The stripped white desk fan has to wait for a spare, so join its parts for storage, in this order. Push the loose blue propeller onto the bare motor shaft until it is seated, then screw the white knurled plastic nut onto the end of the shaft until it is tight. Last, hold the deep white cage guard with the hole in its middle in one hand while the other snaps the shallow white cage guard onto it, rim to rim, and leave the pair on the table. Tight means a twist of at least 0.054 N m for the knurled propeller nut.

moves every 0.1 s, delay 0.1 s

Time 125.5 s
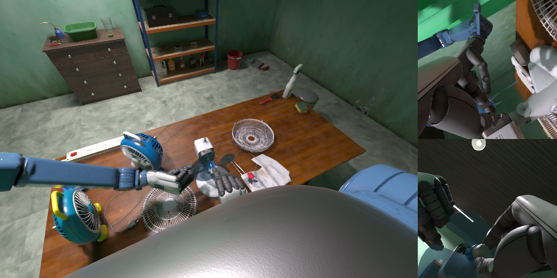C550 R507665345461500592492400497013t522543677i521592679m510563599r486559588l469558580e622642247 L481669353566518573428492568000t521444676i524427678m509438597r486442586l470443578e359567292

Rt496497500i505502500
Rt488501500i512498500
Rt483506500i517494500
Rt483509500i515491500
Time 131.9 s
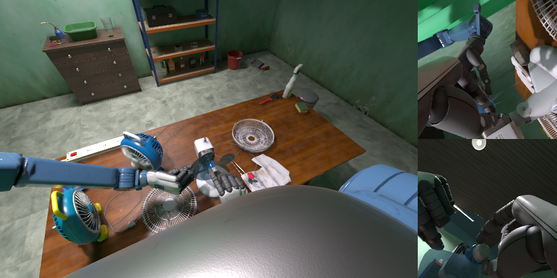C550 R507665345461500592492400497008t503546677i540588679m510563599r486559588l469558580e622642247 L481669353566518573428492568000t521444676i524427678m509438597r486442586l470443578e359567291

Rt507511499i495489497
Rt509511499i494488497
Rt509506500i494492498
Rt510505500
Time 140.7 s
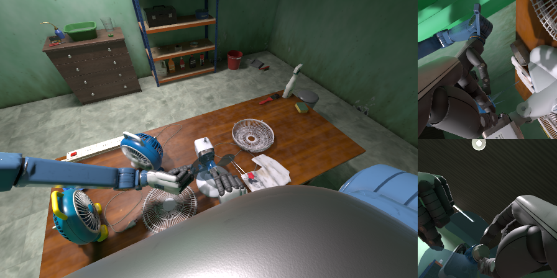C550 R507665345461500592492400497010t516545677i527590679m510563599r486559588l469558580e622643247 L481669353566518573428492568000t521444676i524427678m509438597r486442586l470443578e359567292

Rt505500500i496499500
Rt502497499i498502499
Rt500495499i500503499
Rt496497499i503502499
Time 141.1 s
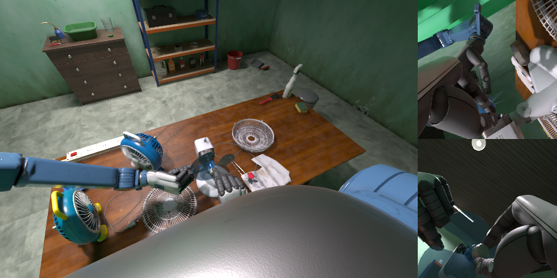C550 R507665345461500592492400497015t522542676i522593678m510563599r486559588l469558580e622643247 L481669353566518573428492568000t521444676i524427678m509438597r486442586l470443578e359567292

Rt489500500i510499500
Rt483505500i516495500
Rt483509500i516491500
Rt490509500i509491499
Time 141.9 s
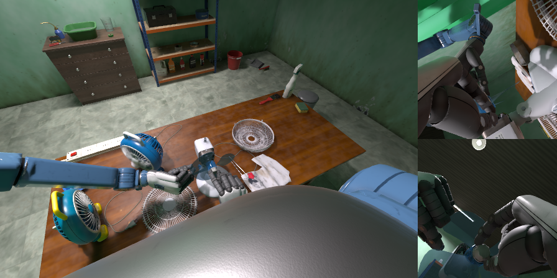C550 R507665345461500592492400497000t504553677i540583679m510563599r486559588l469558580e622643247 L481669353566518573428492568000t521444676i524427678m509438597r486442586l470443578e359567292

Rt510505499i494492497
R500499500t512505499i494493497
Rt513505498i493493496
Rt513506498i492492496
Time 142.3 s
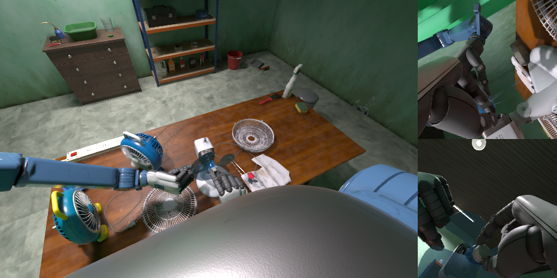C550 R507665345461500592492400497005t508548677i534587679m510563599r486559588l469558580e622642247 L481669353566518573428492568000t521444676i524427678m509438597r486442586l470443578e359567292

Rt514508497i492491496
Rt514509497i493490497
Rt512511497i494489497
Rt510512497
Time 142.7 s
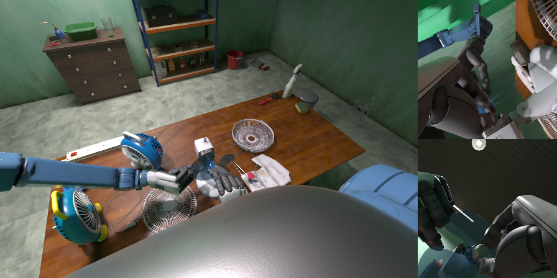C550 R507665345461500592492400497011t518544677i525590679m510563599r486559588l469558580e622643247 L481669353566518573428492568000t521444676i524427678m509438597r486442586l470443578e359567292

Rt503498500i498501500
Rt502495500i500504500
Rt499495500i501503500
Rt493498500i507501500
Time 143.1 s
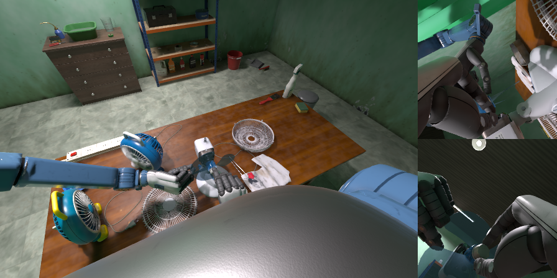C550 R507665345461500592492400497015t522541677i522593679m510563599r486559588l469558580e622643247 L481669353566518573428492568000t521444676i524427678m509438597r486442586l470443578e359567292

Rt485503500i514497500
Rt482508500i517492500
Rt487510499i513491499
Rt496510499i504491499
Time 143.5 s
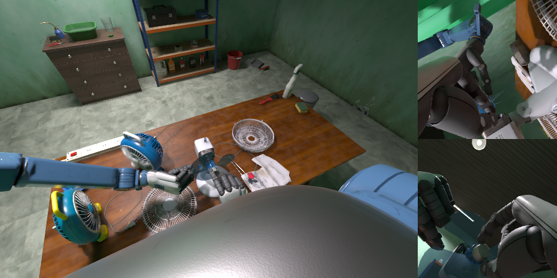C550 R507665345461500592492400497010t505544677i538589679m510563599r486559588l469558580e622643247 L481669353566518573428492568000t521444676i524427678m509438597r486442586l470443578e359567291

Rt505511499i497489498
Rt508511499i493488497
Rt510507500i494490498
Ri494491497
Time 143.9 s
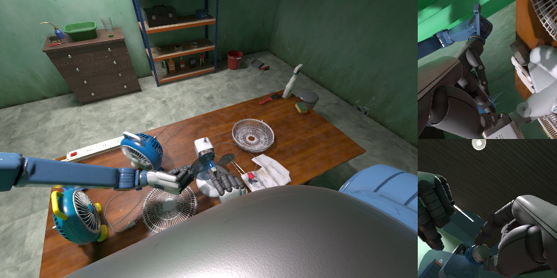C550 R507665345461500592492400497000t504552677i539584679m510563599r486559588l469558580e622643247 L481669353566518573428492568000t521444676i524427678m509438597r486442586l470443578e359567292

Rt510506499i494492497
Rt512506498i493492496
Rt513506497i492492496
Rt514507497i492491496
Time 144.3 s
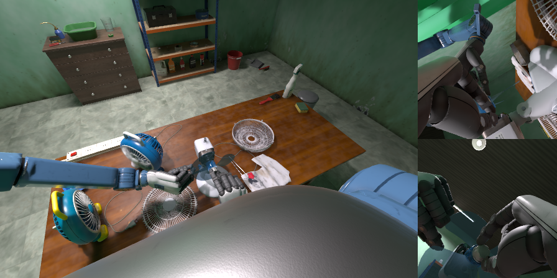C550 R507665345461500592492400497005t509549677i534587679m510563599r486559588l469558580e622643247 L481669353566518573428492568000t521444676i524427678m509438597r486442586l470443578e359567292

Rt513508497i492490496
Rt512509498i493489497
Rt511511497
Rt506499500i497500500
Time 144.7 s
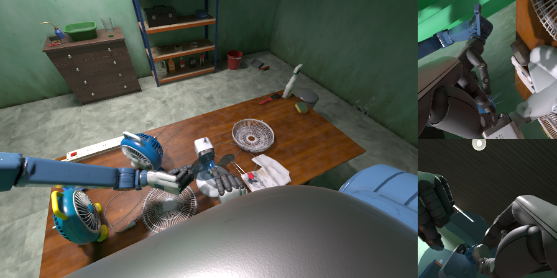C550 R507665345461500592492400496010t518545677i524590679m510563599r486559588l469558580e622643247 L481669353566518573428492568000t521444676i524427678m509438597r486442586l470443578e359567292

Rt504496500i499503500
Rt502495500i499504500
Rt496497500i504502500
Rt488501500i511499500
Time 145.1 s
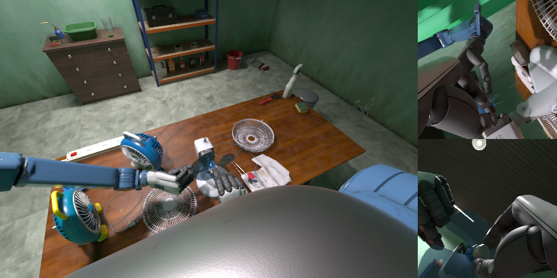C550 R507665345461500592492400497016t522541677i522593679m510563599r486559588l469558580e622643247 L481669353566518573428492568000t521444676i524427678m509438597r486442586l470443578e359567292

Rt483506500i517494500
Rt484509500i515492500
Rt492509500i507491499
Rt502510499i499490498
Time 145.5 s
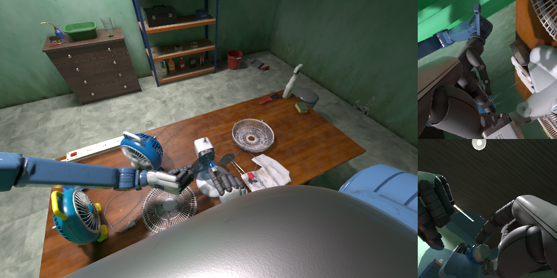C550 R507665345461500592492400497007t503546677i541587679m510563599r486559588l469558580e622643247 L481669353566518573428492568000t521444676i524427678m509438597r486442586l470443578e359567292

Rt508512499i494488497
Rt510508500
Ri495492498
Rt510506499i495493497
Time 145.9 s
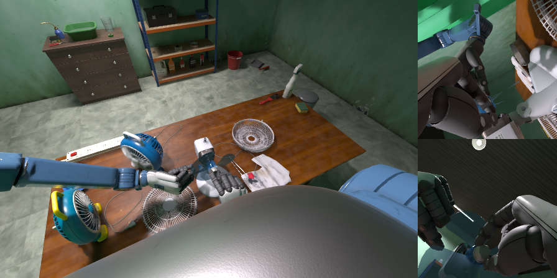C550 R507665345461500592492400497000t505552677i538582679m510563599r486559588l469558580e622643247 L481669353566518573428492568000t521444676i524427678m509438597r486442586l470443578e359567292

Rt512505498i494494497
Rt513505498i492494497
Rt515506498i492494497
Rt515507498i492492497
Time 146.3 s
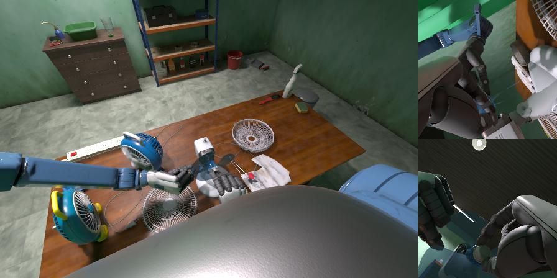C550 R507665345461500592492400497005t508548677i533586679m510563599r486559588l469558580e622643247 L481669353566518573428492568000t521444676i524427678m509438597r486442586l470443578e359567292

Rt515509498i493491497
Rt514510497i494490497
Rt509511497
Rt504507498i499493498
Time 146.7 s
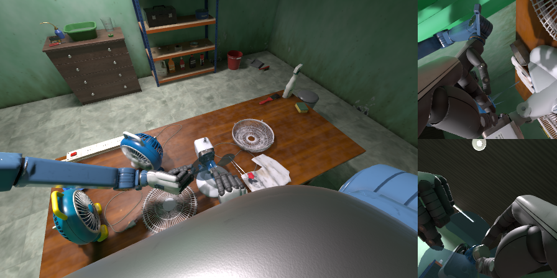C550 R507665345461500592492400496011t520544677i522589679m510563599r486559588l469558580e622642247 L481669353566518573428492568000t521444676i524427678m509438597r486442586l470443578e359567292

Rt501499499i500501499
Rt501495500i500505500
hold
Rt501497500
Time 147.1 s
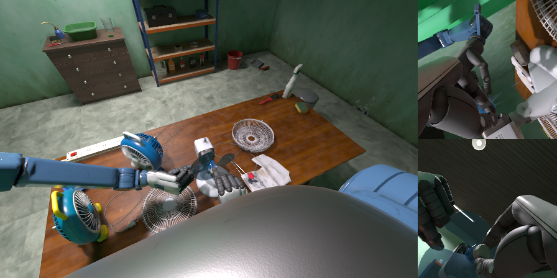C550 R507665345461500592492400497015t522541677i522593679m510563599r486559588l469558580e622643247 L481669353566518573428492568000t521444676i524427678m509438597r486442586l470443578e359567292

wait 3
Rt499500500i500500499m499500503r500499502l500499502
Rr500500503l500500502
Rt499501500i500498500m499499506r500498505l501498505
Rt500505500i500495500 Lt502480493i503520492
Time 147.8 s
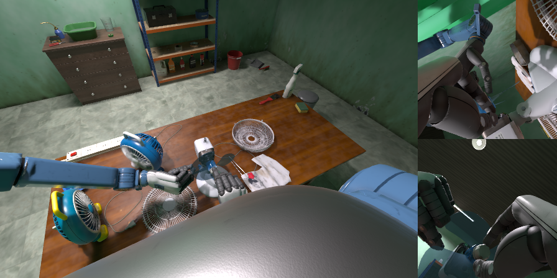C550 R507665345461500592492400497018t522539677i522594678m509563601r486559590l469557581e622643247 L481669353566518573428492568000t521444676i524427678m509438597r486442586l470443578e359567292

Rt500506500 Lt504466485i507534483m500500499r500499499l500500499
Rt500505500i500494500 Lt505459480i508541477m500499496r500499497l500499497
Rt500501500i500498500 Lm500500496r500499496
Rt500504498i500494498m500500499r500500499l501500499 Lt506461481i509539478m500500496r500499496l501499497
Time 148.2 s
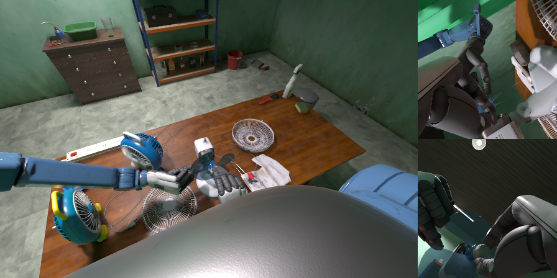C550 R507665345461500592492400497012t522543677i522591679m509562605r486557594l469556585e622643247 L481669353566518573428492568000t521442676i524428678m509437595r486441585l469443577e359567292

Rt501508497i501491497m500500496r500500496l501500496 Lt504468485i506532483m500499496r500499496l500499497
Rt500510497i501489497m500500495 Lt503476489i505525488m500499496r500499496l500499497
Rm500500495r500500496l501501496 Lt503484493i504517493m500499496r500499496l500499497
Rm500500495r500500496l501501496 Lt502492496i503509496m500499496r500499497l500499497
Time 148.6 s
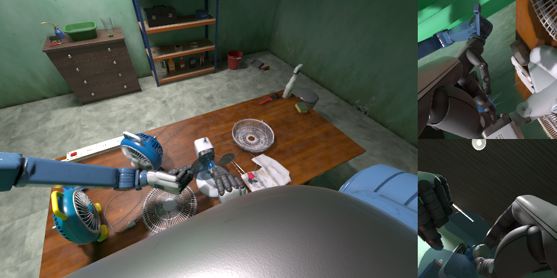C550 R507665345461500592492400497011t521544676i522590678m509562601r486557590l470556581e622643247 L481669353566518573428492568000t520442675i524428678m509436589r486440579l469441572e359567292

Rt501509498m500500496r500500496 Lt501500499i501501500m500499496r500499497
Rm500500496r500501496l500501497 Lt499502499i498498500m500499500r500498499l500499500
Rm500500496r500501496l500501497 Lm500501505r500500503l501501503
Lm500502507r500501506l501502505
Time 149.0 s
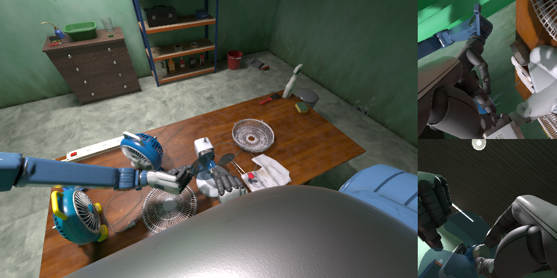C550 R507665345461500592492400497011t521544676i522590678m509562597r486557586l470557577e622643247 L481669353566518573428492568000t521445675i525427678m509435586r486439577l468440570e359567292

R500500499499500502500m500500496r499501496l500501497 Lt499508501i499496501m500503518r500504516l501505514
R500500499498500504500m500500496l500501497 Lt500505501
Lt500504501i499498501l501502508
Rm500501497r500502498l500501498
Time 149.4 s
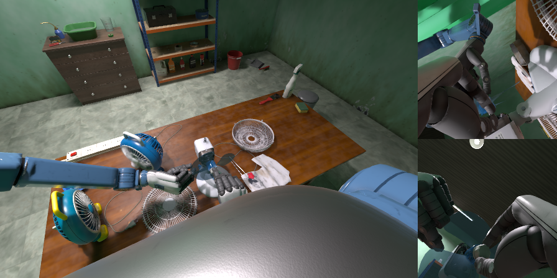C550 R507665345461500592495400498011t521544676i522590678m509562592r486558581l469558574e621643247 L481669353566518573428492568000t520450675i524424679m509439603r486443591l469445583e359567292

Li500502500
Lt500499501
Rm500501500r499502499 Lt501497499i501507497
Lt503481493i504523490m500500496r499500497l501499497
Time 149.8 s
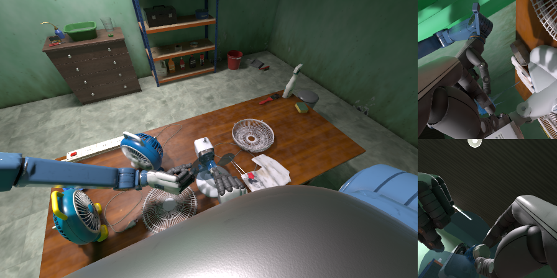C550 R507665345461500592496400498011t521544676i521590678m509563589r486560579l469560572e621643246 L481669353566518573428492568000t521451676i524424679m509439605r486443594l470445584e359567292

Lt505466486i507536482m500501495r499500496l501499496
Lt504467486i505533483r500500496l502499496
Lt503476490i503524488m500500495r500500496l501499496
Lt503483493i503517492m500500495r500499496
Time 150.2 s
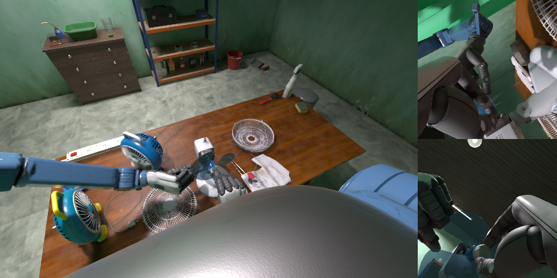C550 R507665345461500592496400498011t521544676i521590678m509564589r485561579l469560572e621643246 L481669353566518573428492568000t520446674i525432676m509439601r486443590l470444581e359567292

R500499499499500502500 Lt501506502i500491503m500499506r500500505l500501505
R500499499498500504500 Lt501503502
R500499499498500504500 Li500491503
Lt501499501i500497501
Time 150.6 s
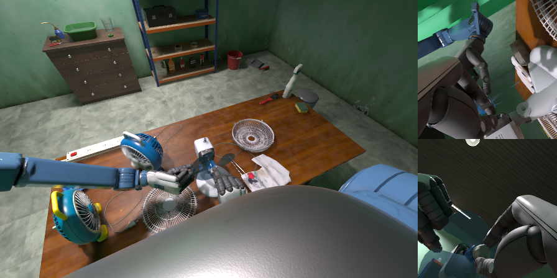C550 R507665345461500592499400500011t521544676i521590678m509564589r485561579l469560572e620644246 L481669353566518573428492568000t520449675i524427678m509439604r486443592l470445583e359567292

hold
Lt500497500i499501499
Lt500497500
Lt500497500i500501500
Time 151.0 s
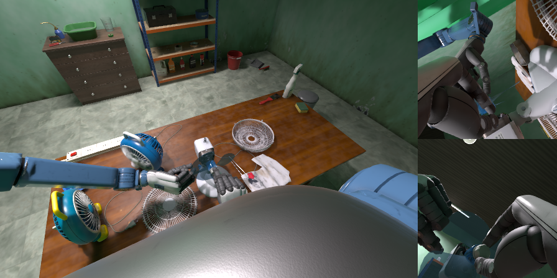C550 R507665345461500592500400500011t521544676i521590678m509564589r485561579l469560572e620644246 L481669353566518573428492568000t521447676i524425679m509438606r486443594l470445585e359567292

Lt500497500i500501500
Lt500497500
Lt500496500
R500500499500500501500 Lt500498500i500501500
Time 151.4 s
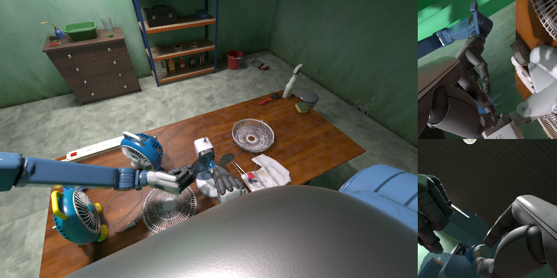C550 R507665345461500592500400500011t521544676i521590678m509564589r485561579l469560572e620644246 L481669353566518573428492568000t521444677i524425679m509438606r486443594l470445585e359567292

R500500499499500504500 Lt502484494i503518493m500500497r500500498l500500498
R500499499498500504500 Lt504469487i506534485m500501495r500500496l500500496
Lt505466484i507536482r500500496l501499496
Lt503475489i505527488m500500495r500500496l502499496
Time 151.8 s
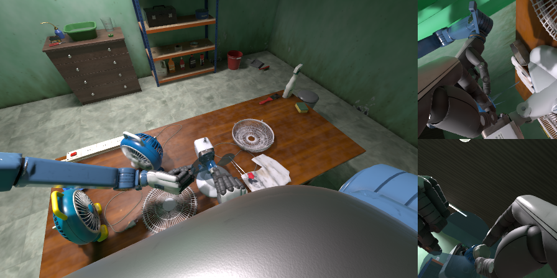C550 R507665345461500592504400502011t521544676i521590678m509564589r485561579l469560572e619644246 L481669353566518573428492568000t521442676i524428678m509439602r486443591l470445582e359567292

Lt503483493i504518492m500500495r500500496l501499496
Lt502491496i503510496r500500496
Lt500499499i500502499m500500496r499499496l500500497
Lt499501499i498500500m500500496r499499496l500499497
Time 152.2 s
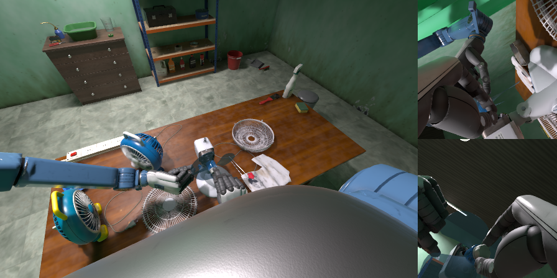C550 R507665345461500592504400502011t521544676i521590678m509564589r485561579l469560572e619644245 L481669353566518573428492568000t522442675i527427678m509439597r486443586l470443577e359567292

Lt499501499i499500500m500499496
Lm500499499r500498499l500499499
R500500499500500501500 Lm500499501r500498501l501500501
R500500499499500504500 Lt502483494i503517493m500500503r500499502l501501502
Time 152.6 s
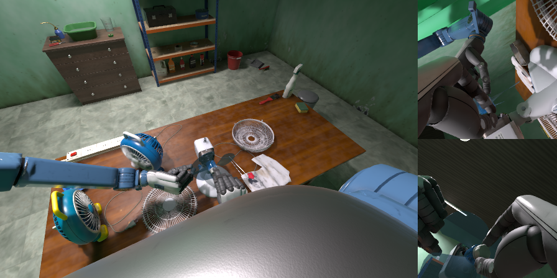C550 R507665345461500592505400502011t521544676i521590678m509564589r485561579l469560572e619644245 L481669353566518573428492568000t521445675i525426678m509438593r486441583l469442575e359567292

R500499499498500504500 Lt504468486i506532484m500500501r500500501l501500501
Lt504466484i506534482m500499497r500499496l500499497
Lt504475488i504525487m500500496r500499496l500499497
Lt504483492i505517492m500500496r499499496l500499497
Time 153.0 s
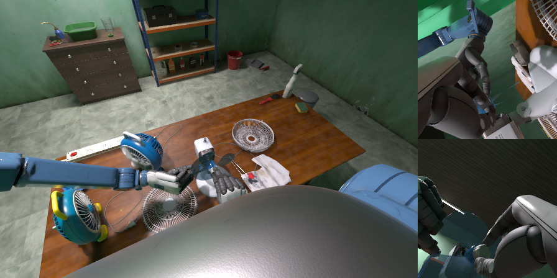C550 R507665346461500592509400504011t521544676i521590678m509564589r485561579l469560572e618645245 L481669353566518573428492568000t519442674i524429677m509437593r486440582l469442575e359567292

Lt503491496i504510496m500499496r499499496l500499497
Lt502499499i502502499m500499496
Lt499505501i495495502m500499496r500499497l500499498
Lm500500501r500499501l500500501
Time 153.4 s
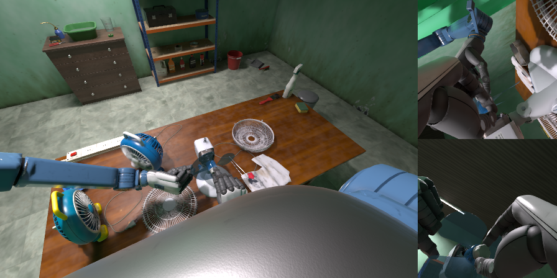C550 R507665345461500592508400504011t521544676i521590678m509564589r485561579l469560572e618645245 L481669353566518573428492568000t520444673i527427678m509436587r485440578l469440571e359567292

Lm500501505r500500504l501501504
R500500499500500501500 Lt502484495i502517493m500501508r500501506l501502505
R500500499499500503500 Lt504468487i505533483m500501505
R500499499498500504500 Lt505463482i506537478m500499500r501500500l501500500
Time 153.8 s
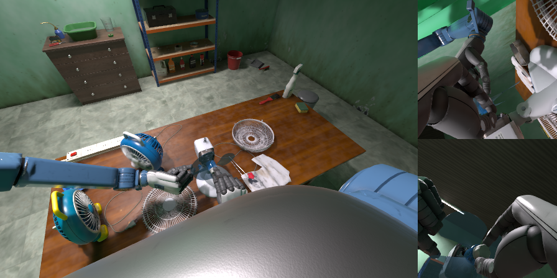C550 R507665346461500592510401504011t521544676i521590678m509564589r485561579l469560572e617645245 L481669353566518573428492568000t521442673i527428678m509437593r486440583l469442575e359567292

Lt504472487i505529484m500500496r500499496l500499497
Lt505481492i505522490m500499496
Lt505489495i505514494m500499496r499499496l500499497
Lt504497498i504506498m500499496r500499497l500499497
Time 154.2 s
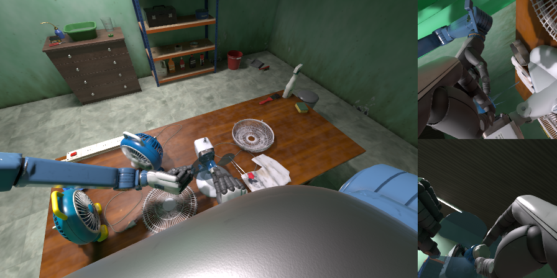C550 R507665346461500592512401505011t521544676i521590678m509564589r485561579l469560572e617645244 L481669353566518573428492568000t518440672i524428677m509437590r486440580l468441573e359567292

Lt502504500i502498501m500499496r500499497
Lt500507501i498495502m500499499r500498499l500499500
Lm500501504r500500503l501501503
Lt502494499i501507498m500502507r500502506l501502505
